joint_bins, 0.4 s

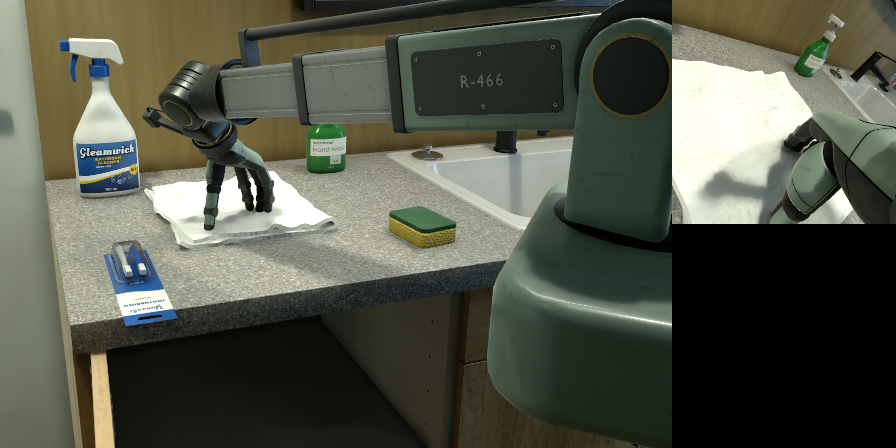R joints 20 80 121 123 -36 -73 86, 655 -323 21, 3 2 -100, -11 -99 -2, 96, tips 15 -10 124, 21 103 125, 4 107 125, -13 106 122. Torso joints 696. Camera 56 683 419, 36 -87 -34, -92 -39 2

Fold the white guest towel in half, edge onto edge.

113 141 126 126 127 114 121 180 128 138 128 128 118 128 128 118 128 128 117 128 128
